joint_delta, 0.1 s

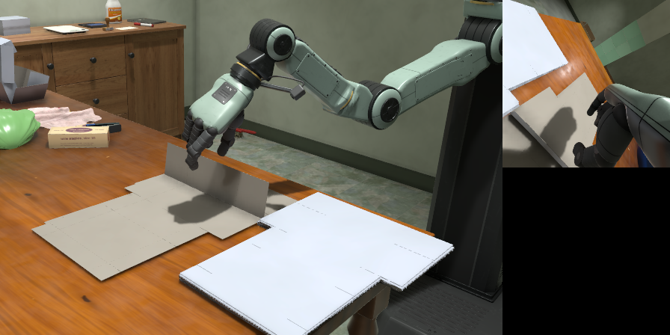R joints 15 66 59 -6 -87 -28, 857 -232 888, -4 -36 -93, 100 7 -7, 41, tips 19 15 142, 20 98 143, 8 52 89, -13 48 80. Torso joints 367. Camera 1558 488 1281, -70 -61 -38, -67 74 4

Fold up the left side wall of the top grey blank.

R488508480481523601501t500499500i500500500m500500500r500500501
